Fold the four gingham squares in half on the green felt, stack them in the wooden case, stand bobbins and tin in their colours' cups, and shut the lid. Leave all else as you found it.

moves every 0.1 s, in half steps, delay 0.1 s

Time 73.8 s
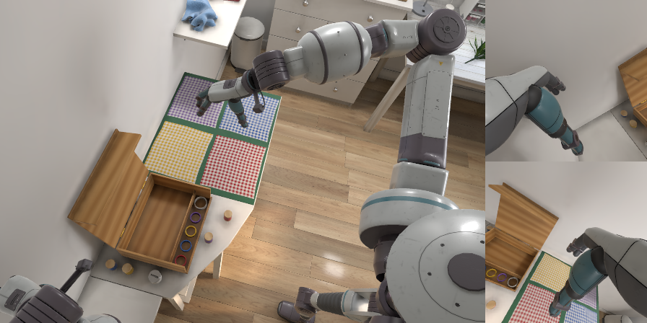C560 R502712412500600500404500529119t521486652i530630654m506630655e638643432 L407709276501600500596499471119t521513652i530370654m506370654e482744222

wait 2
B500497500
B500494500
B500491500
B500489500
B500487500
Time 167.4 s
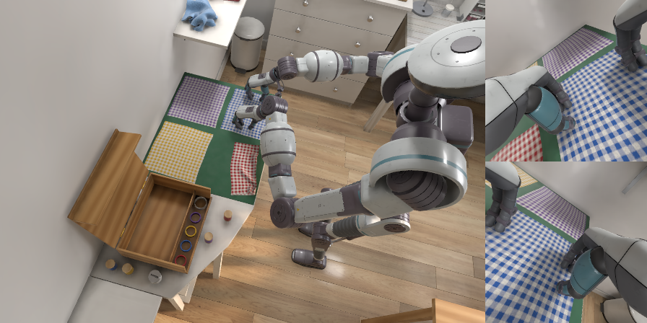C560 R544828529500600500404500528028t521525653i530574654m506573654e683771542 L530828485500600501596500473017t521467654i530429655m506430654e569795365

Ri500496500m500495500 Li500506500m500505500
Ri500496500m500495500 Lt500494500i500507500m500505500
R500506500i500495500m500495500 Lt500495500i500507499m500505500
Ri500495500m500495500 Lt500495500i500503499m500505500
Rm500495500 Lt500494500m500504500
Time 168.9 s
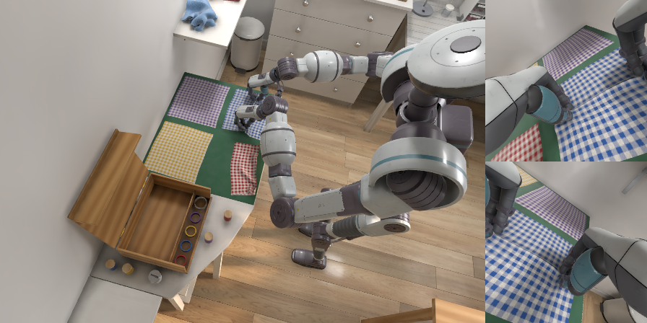C560 R544828529500600500404500528000t522540651i530560653m506560653e683771542 L530828485500600501596500473000t521452655i530435655m506441654e569795364

Rt500503500i500498499m500498500 L499508499
hold
R499508501i500498500
Rt500503500
hold
Rt500504500i500497499 L499510499
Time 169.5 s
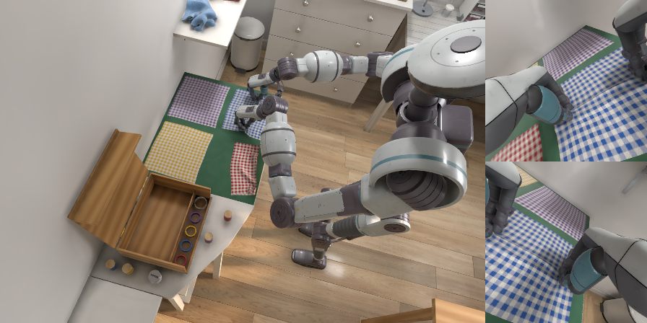C560 R544828529500600500404500528000t522541652i530558653m506558653e683771542 L530828485500600501596501473000t521452655i529435655m506441654e569795364

R499506501t500504499
hold
Rt500504499
hold
L499508499
R499508501
hold
R499506501
L499510499
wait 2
R499504501 L499508499
R499502501 L497506500
R497500503 L497502500
R497494503 L497498500
R496490501 L497494500
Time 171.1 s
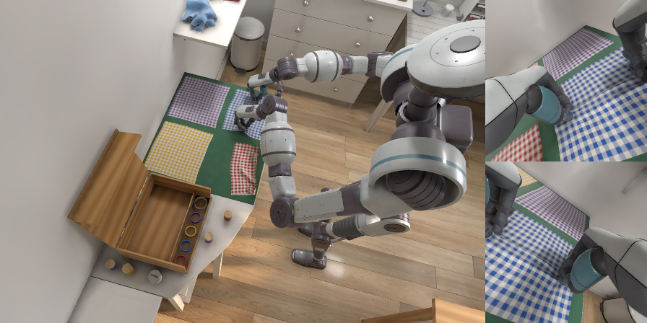C560 R544828529500600500404500528000t522542652i530557653m506558653e683771542 L530827485500600500596500473000t521452654i529435655m506441654e569795365

R497486500 L497488500
R497484500 L499486499
R497482500 L500484500
R496484501 L499484501
R496484501 L497484503499500499500
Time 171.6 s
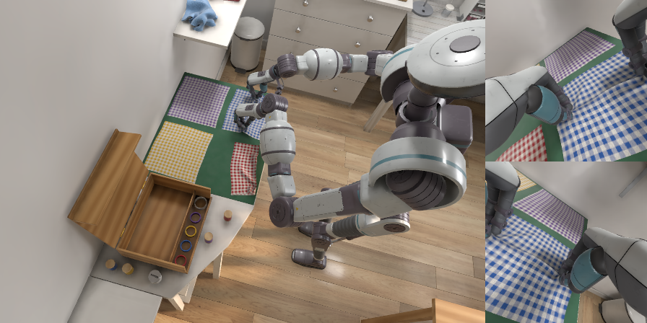C560 R543823530500600501404500528000t522542652i530557653m506558653e682770543 L529823485500600501596501473000t521452654i529435655m506441654e568794365

R496484501 L497486500
R497484500 L499486501
R497486500 L500486500
R497484500 L499484501
R497486500 L499488501
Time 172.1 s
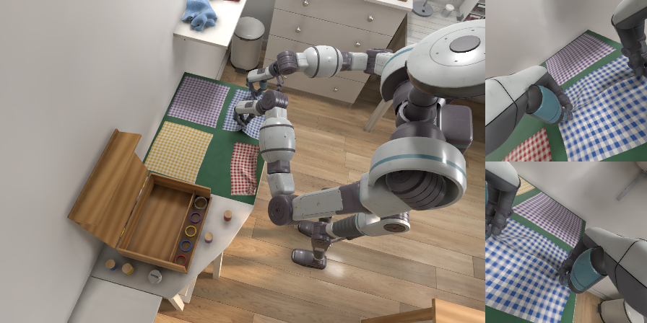C560 R542819530500600501404500528000t522542652i530557653m506558653e681769544 L529820485500600500596500473000t521452654i529435655m506441654e567794367

R497490500 L499490501
R499494501 L500494500
R499496501 L500496500
hold
hold
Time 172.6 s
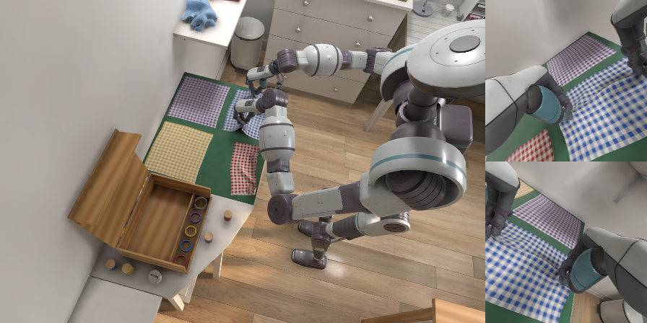C560 R541817530500600501404500528000t522542652i530557653m506558653e680769545 L528818486500600500596500473000t521452654i529435655m506441654e567793367

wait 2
R500498500 L500498500
R500496500 L497494500
R497490500 L496490501e489492500
R496488501 L496488501
R492482503 L493482502
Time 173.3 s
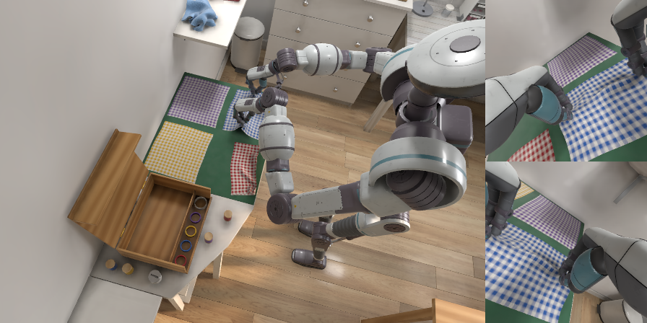C560 R541815530500600501404500528000t522542652i530557653m506558653e679768545 L528816486500600500596500473000t521452654i529435655m506441654e565792368

R492480503 L493480502
R490476502 L492476503
R492476503 L492476503
R490476504 L489474503
R492480503497500500500 L492478503
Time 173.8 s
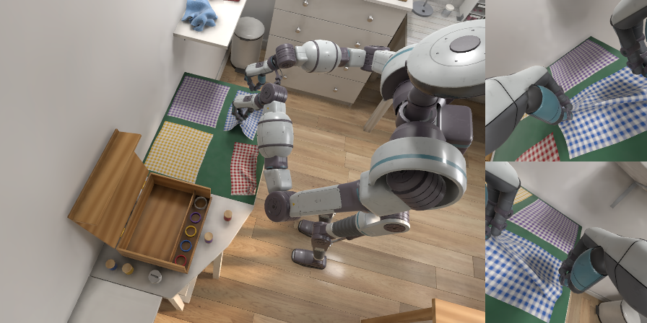C560 R538810531500600501404500528000t522542652i530557653m506558653e677767546 L526810486500600500596500473000t521452654i529435655m506441654e563790370

R494488500i500502500m500504500
R499496501500500500500i500502500
hold
Rt500500501i500505501m500503501 L499500499
Ri500504501 L500500500
R501502499t500498500i500509502m500505501
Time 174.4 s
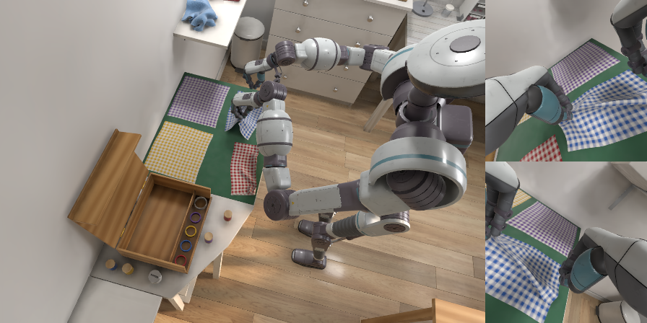C560 R538808531500600500404500528000t521541653i530557653m506563654e676767547 L525808487500600500596500473000t521452654i529435655m506441654e562790370

R503504497t500493500i500517503m499514501 L501502501500502500500
R504506496500502500500t500488500i501527502m500519501 L501504499500504500500
R506508494500504500500t500488500i500525500m500514499 L500504497500506500500
R508512491500506500500t500492500m500514499 L500506497500508500500
R511516488500506500500i500508499m500508500 L500506497500508500500
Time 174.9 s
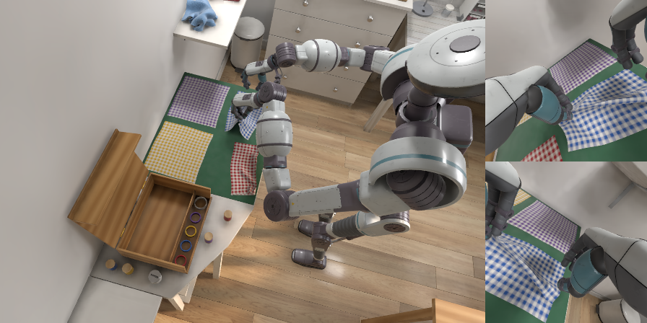C560 R539810530500600500405500530035t521529653i530585655m506582654e677768546 L525809486500600500595500469000t521452654i529435655m506441654e562790369

R511518488500508500500 L500508497500510500500
R511520488500508500500 L501508499500510500500
R508522489500508500500 L501510499500512500500
R508524491500508500500 L500510497500512500500
R507524493500506500500 L500510497501510499500
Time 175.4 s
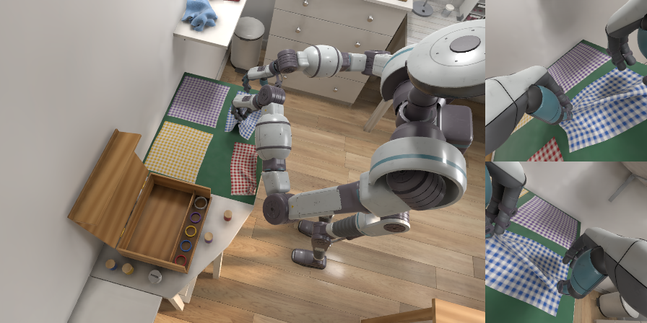C560 R541815527500600500407500537040t521527653i530588654m506588655e679772542 L525812486500600499592500460000t521452654i529435655m506441654e561790365

R504524496500506500500 L500510497501508499500
R503524497 L501512499501506501500
R503526497 L501512499
R501526499 L501512499
R501526499 L500510497
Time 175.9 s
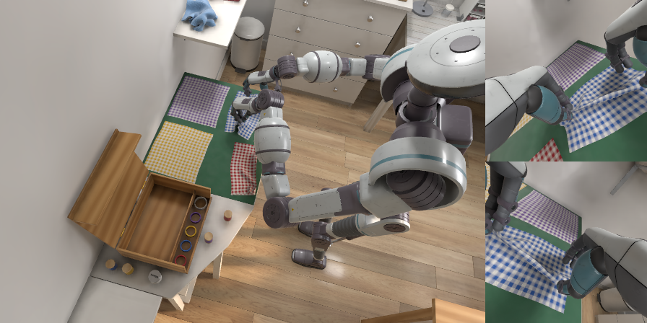C560 R542821526500600500408500539040t521527653i530588654m506588655e680775539 L526814485500600500590500456000t521452654i529435655m506441654e562790363

R501522499 L500510497
R500520500 L501510499
R500514500 L501508499
R500510500 L501506499
R500504500
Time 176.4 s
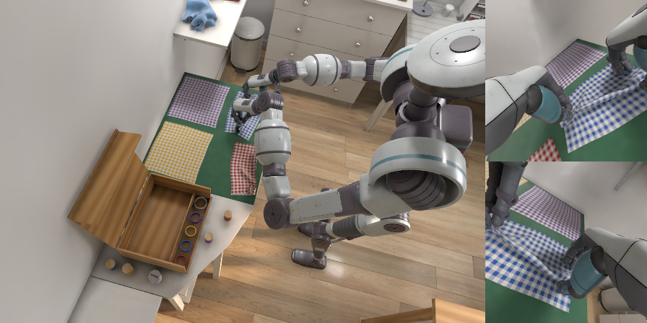C560 R542826526500600500408500539040t521527653i530588654m506588655e681776538 L526816485500600500590500456000t521452654i529435655m506441654e563791362

R500502500
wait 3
R500502500
R500504500
R500506500
R500506500
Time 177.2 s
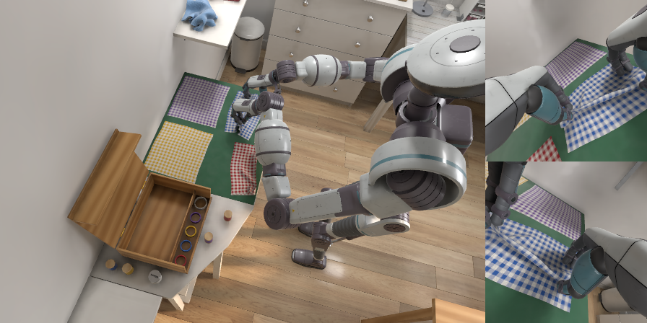C560 R542827526500600500408500539040t521527653i530588654m506588655e681776538 L526817485500600500590500456000t521452654i529435655m506441654e563791362

R500506500
R500504500
R500504500
R500504500
hold
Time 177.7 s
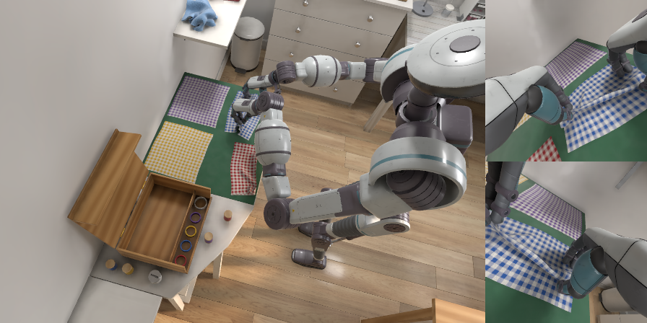C560 R542828526500600500408500539040t521527653i530588654m506588655e681777537 L526817485500600500590500456000t521452654i529435655m506441654e563791362

hold
Rt500503500i500499500m500497500
R500504500t500505500i500496500m500495500
Rm500495500
Ri500496500m500495500
Rt501505500i500496500m500495500
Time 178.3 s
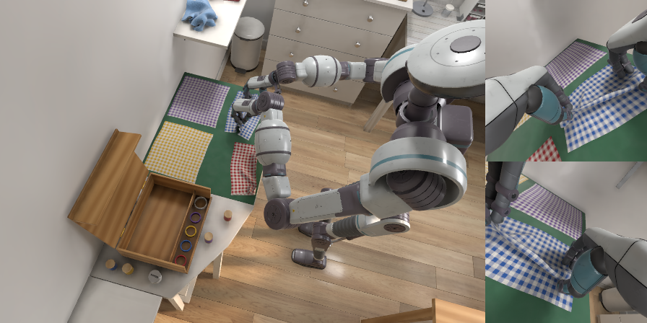C560 R543828526500600500408500539034t521529653i530584654m506583655e681777537 L526817485500600500590500456000t521452654i529435655m506441654e563791362

Ri500496500m500495500
Rt501506500i500496500m500495500
Rt501507500i500496500m500495500
R499504501i500496501m500495500
Rt500502499i500496500m500494499
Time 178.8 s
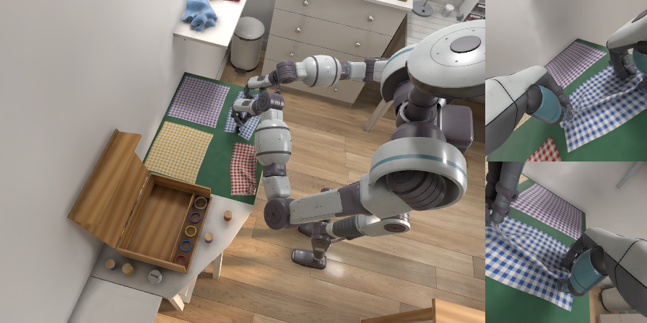C560 R543828526500600500408500539025t521532654i530578655m506575655e681777537 L526817485500600500590500456000t521452654i529435655m506441654e563791362

Ri500495500m500494500
R499504501i500494500m500495500
Ri500495500m500495500
Ri500494500m500495500
Ri500493499m500495500
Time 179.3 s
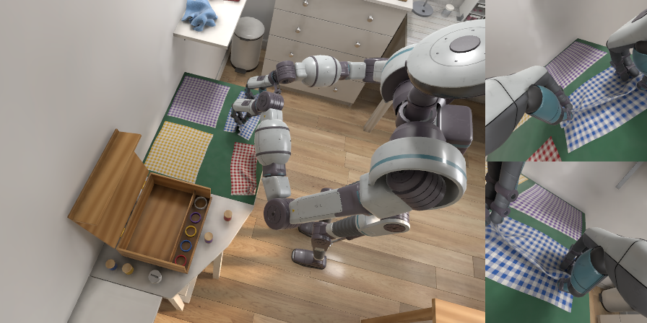C560 R542828526500600500408500539017t521532653i530572655m506567655e681777537 L526817485500600500590500456000t521452654i529435655m506441654e563791362

R501506499i500493499m500495500
Ri500493499m500494499
Ri500495500m500499499
R503504500i500495500m500501500
Rt500503500i500499499m500499500
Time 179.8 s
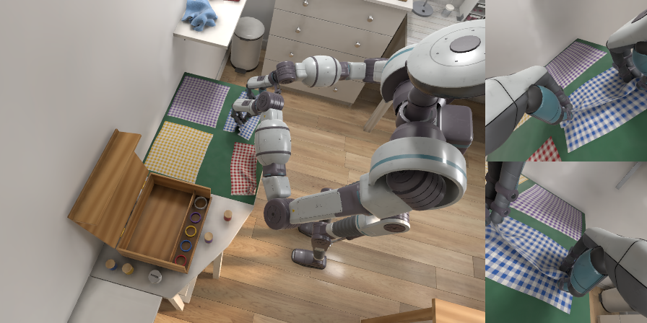C560 R542828526499600500408499539011t521533653i530564655m506563654e681777537 L526817485500600500590500456000t521452654i529435655m506441654e563791362

Rt501507499i500497498m500497499
R500504500t501511499i499495498m500495499
Rt501510499i500498499m500495499
Rt501509499
R500506500t501509498i500499499
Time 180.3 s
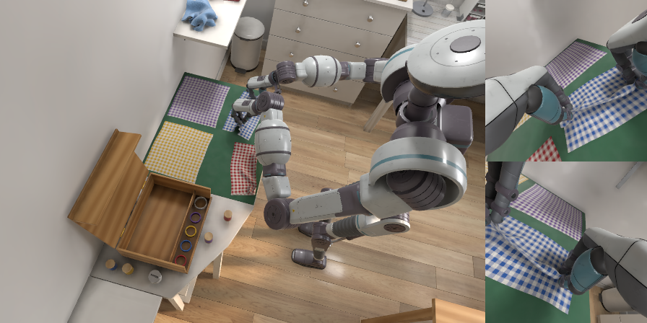C560 R543828526500600500408500539000t521538653i529556653m506559654e681777537 L526816485500600500590500456000t521452654i529435655m506441654e563791362

Rt501510498
hold
R499504501
Ri500498500
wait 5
R501506501
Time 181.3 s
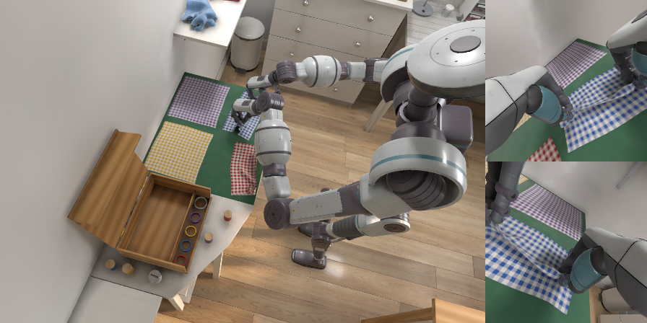C560 R542828526500600500408500539000t521540653i530559653m506559654e681777537 L526816485500600500590500456000t521452654i529435655m506441654e563791362

hold
R500504500
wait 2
R499502501
R499500501
R499494501 L499498501
R499490501 L499496501499498499500
R497484503500498500500 L499494501
R496480501 L500492500500496500500
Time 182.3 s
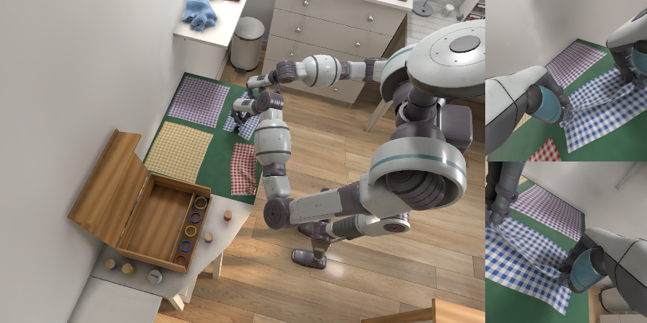C560 R542826526500600500408500539000t521540653i530559654m506559654e681776538 L526816485500600500590500457000t521452654i529435655m506441654e562791363

R494476503501498499500 L499490501
R494478503 L499490501500496500500
R494478503500498500500 L499490501
R494478503 L499490501500496500500e493494504
R493476504500496500500 L497488503
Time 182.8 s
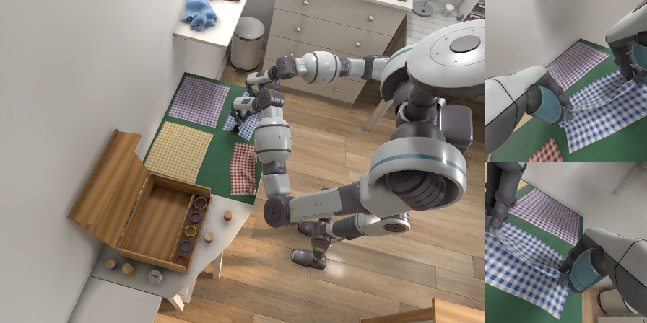C560 R541821527500600500407500537000t521541653i530559654m506558654e679774540 L525814485500600500591500459000t521452654i529435655m506441654e562790364

R493476504 L497488503500496500500
R494476503 L497488503
R494476503500498500500 L499488501500496500500
R493474504 L497486503500496500500
R493476504499496499500 L497486503
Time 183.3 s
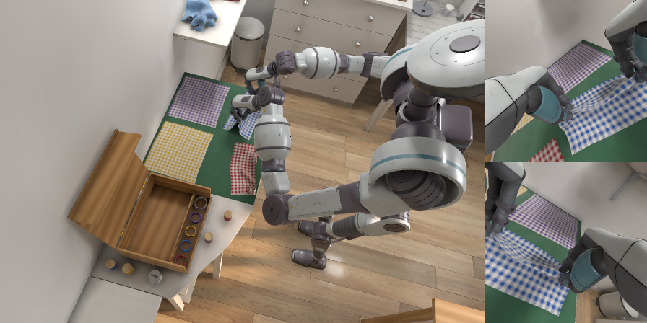C560 R539814528500600501406500535000t521541653i530559654m506558654e676772542 L525810486500600500593500463000t521452654i529435655m506441654e561789366

R493478504 L496484501500496500500
R492478506500498500500 L496484501
R492476503500498500500 L497484503500496500500
R493474504500496500500 L496484504500496500500
R492476506 L494482503500496500500
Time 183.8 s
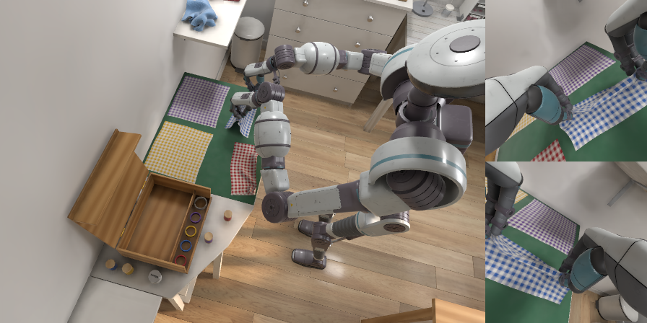C560 R537808529501600500406500533000t521541653i530559654m506558654e674770545 L524806486500600500594500466000t521452654i529435655m506441654e560788369

R492478506500498500500 L493482504499496499500
R492478506500498500500 L493480504500496500500
R492476506500496500500 L493480504500496500500
R492476506 L492480503500496500500
R490476504500498500500 L493480504500496500500
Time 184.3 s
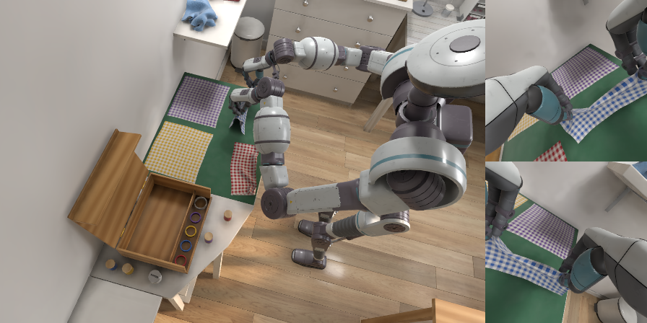C560 R535802530501600500405501530000t521541653i530559654m506558654e671767547 L522801488501600500595500469000t521452654i529435655m506441654e559787372

R490478504500498500500 L493480504
R492480506 L493482504499496501500e489488512
R493482504500498500500 L493482504
R493486504500498500500 L494486503500498500500
R496490501 L496490501
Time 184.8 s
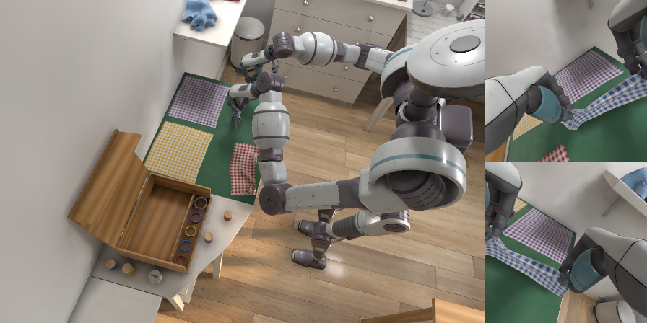C560 R533797532501600500404500528000t521541653i530559654m506558654e668766548 L520797489500600500596500472000t521452654i529435655m506441654e557784375

R497494503 L497494500500498500500
R499496501
hold
hold
L500500500
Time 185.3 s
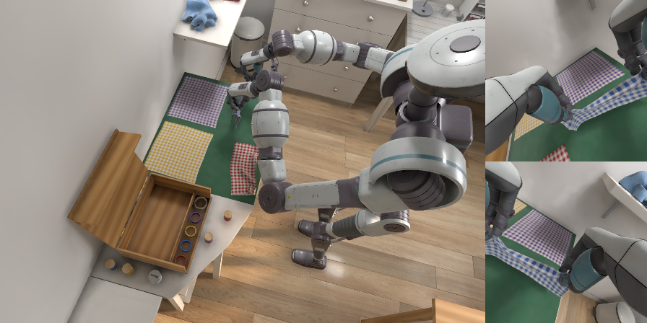C560 R532796532501600500404500528000t521541653i530559654m506558654e668766548 L520796489500600500596500473000t521452654i529435655m506441654e557784375

hold
hold
R501502499500498503500 L500502500
R501506499 L501506499501500501500
R503510500501500504500 L504512499501500504500
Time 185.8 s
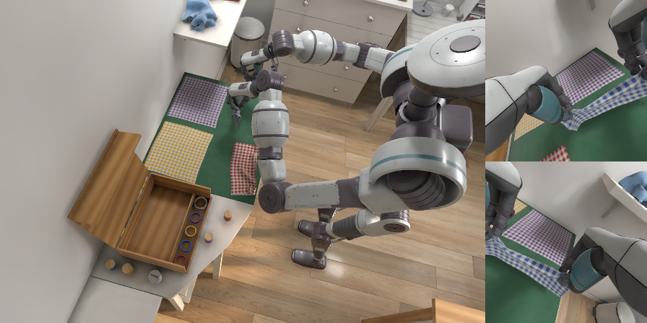C560 R532796532499600500404499527000t521541653i530559654m506558654e669766548 L520796489500600500596500473000t521452654i529435655m506441654e557784375

R506514500502500507500 L504514499502500507500
R507520498502500510500 L506518497502500510500
R508522500503500511500 L507522496503500511500
R510524498504500513500 L510526496504500513500
R511524497504498513500 L513526496504500513500
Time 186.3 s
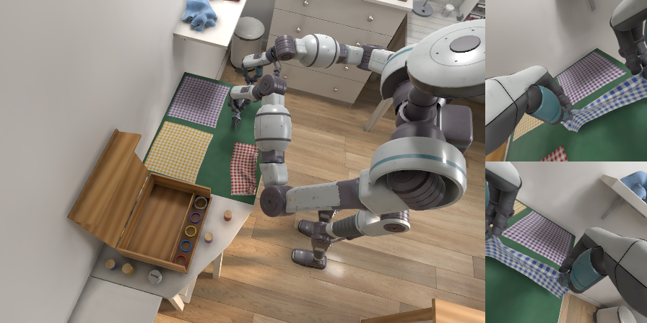C560 R534801532491600503404491527000t521541653i530559654m506558654e676768546 L521801488491600502596509473000t521452654i529435655m506441654e560787371

R513526496504498513500 L514526494504500513500
R514526497504500513500 L514526494503500511500
R517526497503500511500 L515526495504500510500e509510479
R520526494502500510500 L518526495503500508500
R520524494502500510500e539506485 L520524494503500508500
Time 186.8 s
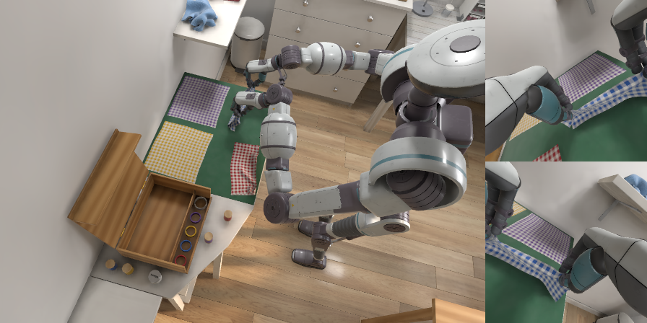C560 R537807531482598505405481526000t521541653i530559654m506558654e686770542 L524807487482598505595518473000t521452654i529435655m506441654e563791365

R521526493503500511500e541508484 L524526492502500510500
R524526492504500510500e542510479 L525526494503500511500
R527526492503500508500 L527526492503500511500
R527522492502500510500 L527522492503500508500
R528524491502500510500 L528524491503500508500
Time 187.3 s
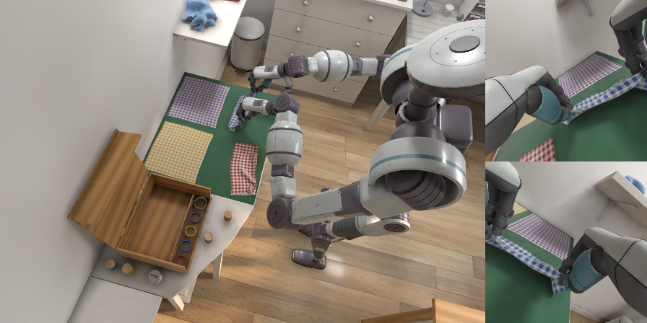C560 R542813530474596507407472526000t521541653i530559654m506558654e696772537 L530813485474596508592528474000t521452654i529435655m506441654e567794361

R528522491504500510500 L527524492503500508500
R527520492504500510500 L527520492503500511500
R527520492503500508500 L527520492502500510500e511508486
R527520492502500510500 L528520491503500508500
R527518492502500510500 L527516492503500508500
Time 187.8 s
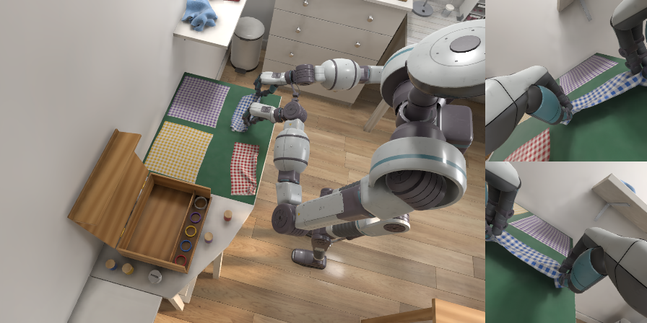C560 R549818528466593510410464525000t521541653i530559654m506558654e707776529 L536818483466594510590535474000t521451654i529434655m506441654e571797357

R530518492503500508500 L531518491503500508500
R531516491503500508500 L531516491502500510500
R531516491503500508500 L531516491502500507500
R531514491503500508500 L530514492502500507500e510508490
R530512492503500508500 L528512491503500508500e510506490
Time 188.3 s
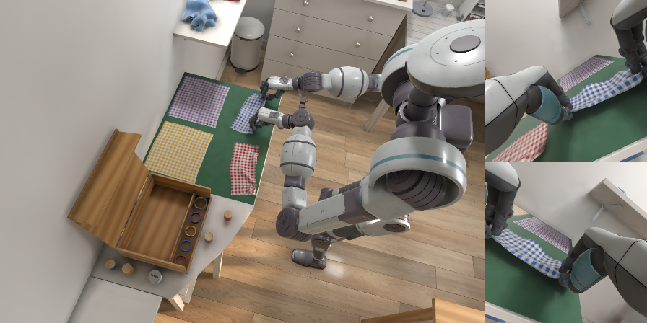C560 R556822526458590511413457524000t521541653i530559654m506558654e718778519 L544822481459591512587542475000t521451654i529434655m506441654e576800354

R524512492502500507500 L525512491502500507500e511506491
R520508494 L523508494501500504500e511506494
R514506497500500503500 L515506495500500503500
R511506497500500503500 L510504498500500503500
hold
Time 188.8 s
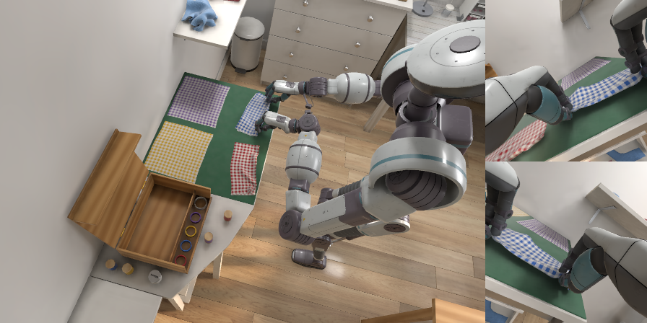C560 R561824524454588512415452523000t521541653i530559654m506558654e724779512 L549824480455588513585547475000t521451654i529434655m506441654e578801352

hold
hold
hold
Rt501506499i500498500m500501500 Lt501492497i500506498m500499500
Rt500501500i500508502m500511501 Lt501501499i500497500m500492501
Rt500495500i500519501m500520502 Lt501513500i500486501m499477504
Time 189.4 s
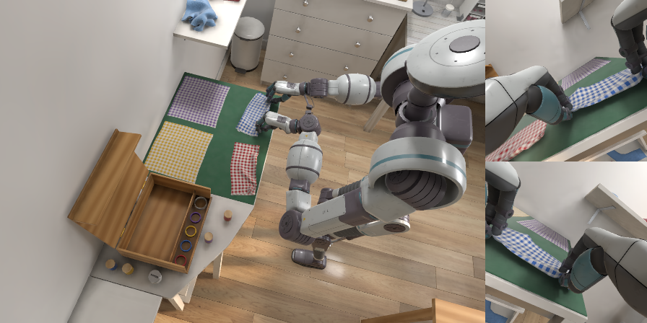C560 R562824524454588512416452524000t521541653i530560654m506559654e724779512 L549824480454588513585547475000t521451654i530434655m506440654e578801352

Rt500492500i500519501m500523502 Lt501514500i500484500m499483501
Ri500517500m500513499 Lt500514500i500483500m500487499
Ri500510499m500506499 Li500494499m501494498
hold
Lt500501500
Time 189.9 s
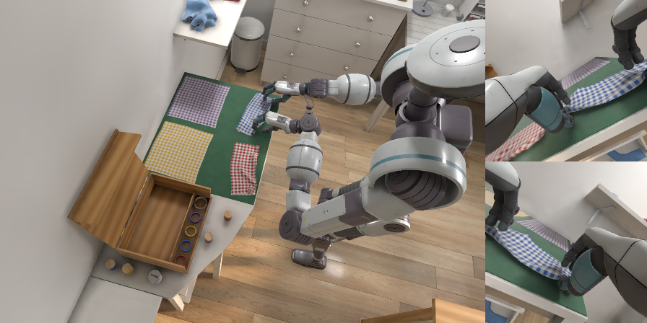C560 R562824524454588512416452524027t521534653i530581655m506581654e724779512 L549824480454588513585547475027t521466653i530417655m506419654e578801352

hold
hold
R500498500
hold
L500498500
hold
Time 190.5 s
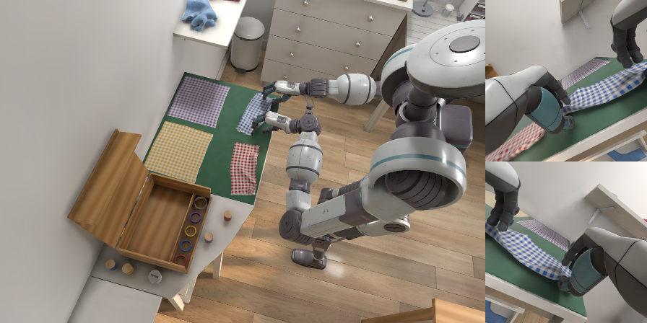C560 R562824524454588512416452524028t521534653i530583654m506582654e724779512 L549824480454588513585547475028t521467653i529418655m506418654e578801352

R500498500 L501498499
hold
R500498500500502500500 L501500499501498501500
L500500500
R501498499
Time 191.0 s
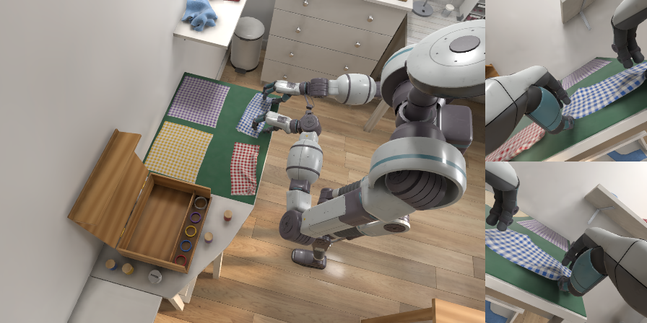C560 R562824524454588513416452524028t521534653i530583654m506582654e724780511 L550824480454588513585548476028t521467653i529418655m506418654e579802352

L500498500
hold
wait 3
R506498500501500499500t500496500i500504500m500504500 L507498498t500503500i500497500m500497500
R514496497t500493500i500507500m500508500 L513496496499500499500t500506500i500494500m500494500
R524492495500500497500t500490500i500510500m500511500 L522492491499500496500t500509500i500490500m500491500
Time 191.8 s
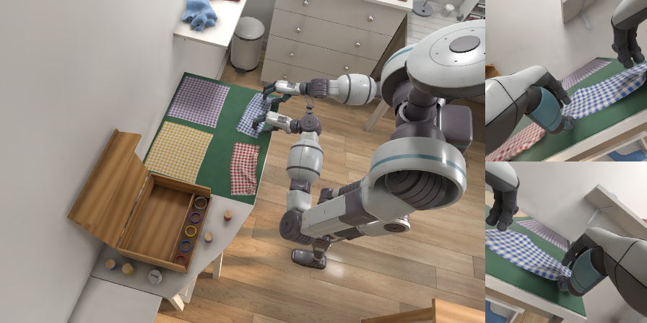C560 R563823524454588513415452524032t521532653i530584654m506584654e725779511 L550823479454588513585548476031t521468653i530416655m506416654e579802352

R531490494499500496500 L528490488499500496500t500508500i500492500m500492500
R531486494498500493500 L531486488499502496500e506502497
R528484494498500493500 L525484491497502494500e501500501
R514478497497500489500 L513476496496500487500e499498510
R501474499494500483500 L503472500494500480500
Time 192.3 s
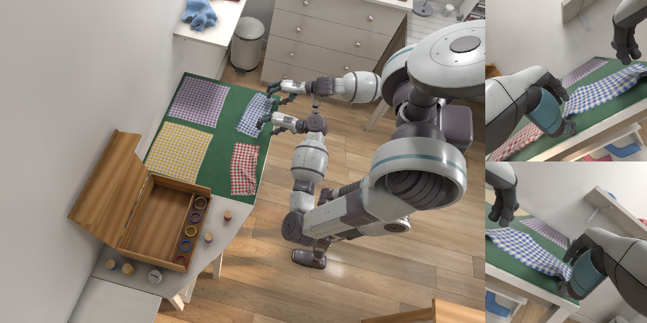C560 R570820523458590512413456525049t521524653i530593654m506593654e730773515 L557820477458590512586544475049t521477653i530407655m506407654e581803352

R492466500493500479500e465452586 L494466503493500479500
R490466502494500477500 L490466504493500479500
R489466503495500479500 L489466503494500480500
R489466503494500480500 L487466502494500480500
R486468503494498480500 L485470505495500482500
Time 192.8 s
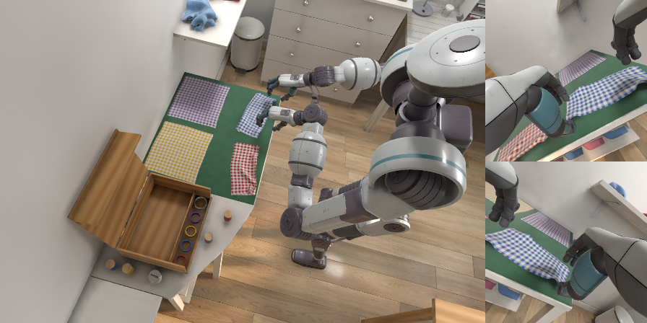C560 R569812523474596508407473527050t521523653i530593654m506594654e720762534 L556812477475597507593526473049t521477653i530407655m506407654e579802358

R480472506495498482500 L480472506494500483500e482490527
R473474508495500482500 L473474508494500483500e479486527
R469476509494502483500 L469474509495500485500
R465476511494500483500 L466476509495500485500
R468480511495500485500 L466480509495500485500
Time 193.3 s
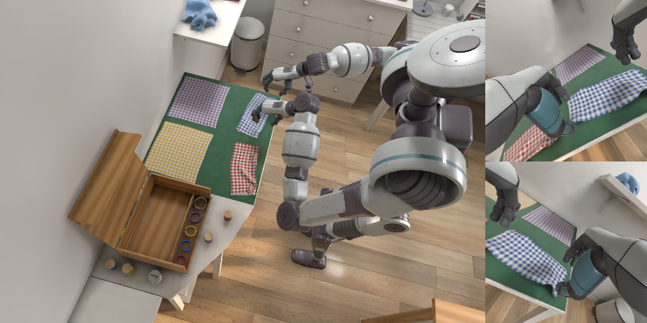C560 R564806524490599503404489528050t521523653i530593654m506594654e704755547 L551805479490599503596511472049t521477653i530407655m506407654e575799364

R468480511496500487500 L468480511496500487500
R473486508497500489500 L473486508498500490500
R480490506 L479490505498500493500
R487492504499500496500 L486492503
R494496500 L494496503499500499500
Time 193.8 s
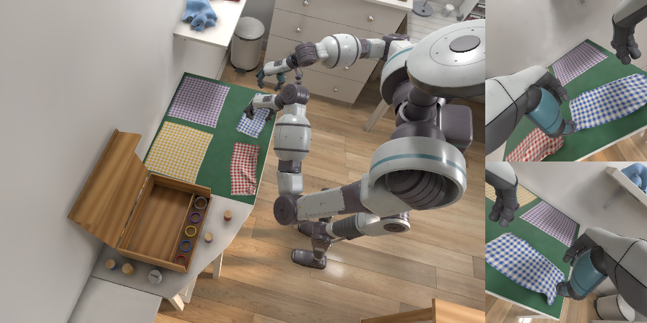C560 R557802526499600501404499527050t521523653i530593654m506594654e694754551 L544802480500600500596500472049t521477653i530407655m506407654e572796369

L499500501
hold
hold
R493500502 L494500500
R486500503 L489500503
